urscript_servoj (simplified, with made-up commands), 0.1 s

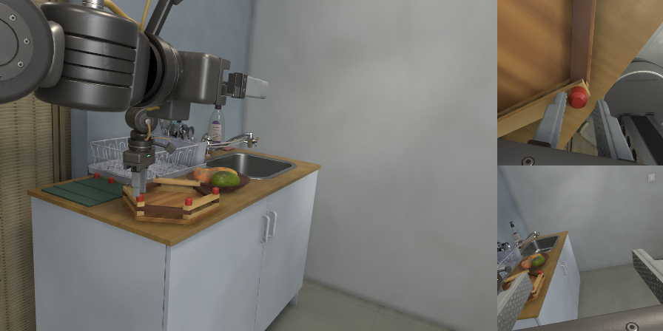R joints 97 70 -107 111 5 18 -93, 587 -252 1288, 52 85 -8, 85 -52 0, 110. L joints 84 55 -109 117 -70 -14 -45, 410 359 941, 0 0 -100, -26 -96 0, 30. Torso joints 859. Base. Camera 569 -764 1311, 13 96 -24, 99 -11 9
right: servoj([1.6928, 1.2176, -1.8607, 1.9354, 0.0823, 0.3069, -1.6185])
right: rq_move(0)
left: servoj([1.4594, 0.9582, -1.8940, 2.0411, -1.2257, -0.2371, -0.7860])
left: rq_move(185)
set_torso([0.859])
set_base([0.000, 0.000, 0.0000])

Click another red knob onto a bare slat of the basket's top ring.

left: servoj([1.4303, 0.9571, -1.8982, 2.0133, -1.1990, -0.2548, -0.8164])
set_base([0.000, 0.000, 0.0004])
